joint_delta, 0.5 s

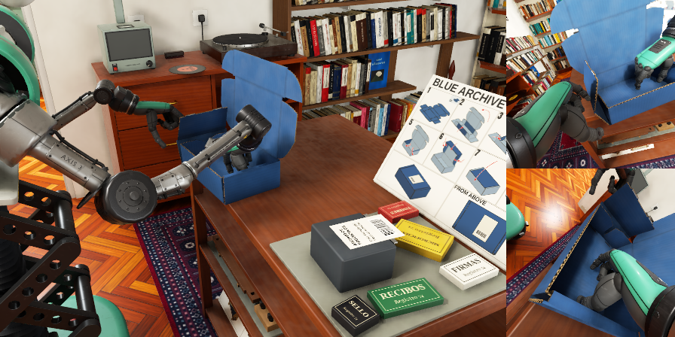R joints 49 18 -27 76 64 -86 -74, 569 -85 747, 14 2 -99, -10 100 0, 43, tips 17 7 124, 15 86 125, 6 43 74, -10 40 66, -22 39 60. L joints -4 13 -10 138 7 -62 31, 463 118 810, 30 -37 -88, -95 -12 -28, 43, tips 15 -7 124, 15 -87 125, 6 -43 75, -10 -40 66, -22 -39 59. Torso joints 182. Base. Camera 188 -1024 1298, 37 81 -46, 91 -42 -2

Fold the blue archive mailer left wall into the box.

R497498497486497506493485t503504500i501496500m500500500r499500500l501500500 L575484290440111470650501t500500500i501499500m500500500r500500500l501500499 T499
